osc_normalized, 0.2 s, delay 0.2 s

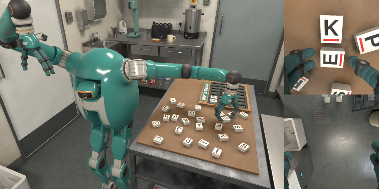R 370 -40 387, 0 0 -100, 0 100 0, 126, tips 0 -75 146, 12 74 147, -12 74 147. L -123 717 40, 2 0 -100, -55 84 -1, 56, tips 0 37 146, 12 -36 147, -12 -36 147. Base. Camera 903 702 679, -80 -38 -47, -42 91 -2

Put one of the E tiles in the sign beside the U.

[0.000, 0.000, 0.000, 0.000, 0.000, 0.000, -1.00, 0.000, 0.000, 0.000, 0.000, 0.000, 0.000, 0.000, 0.000, 0.000, 0.000, 0.000, 0.000, 0.000, 0.000, 0.000, 0.18, 0.000, -0.025, 0.000, 0.000, 0.026, 0.000, 0.000, 0.026, 0.000, 0.000, 0.000, 0.000]
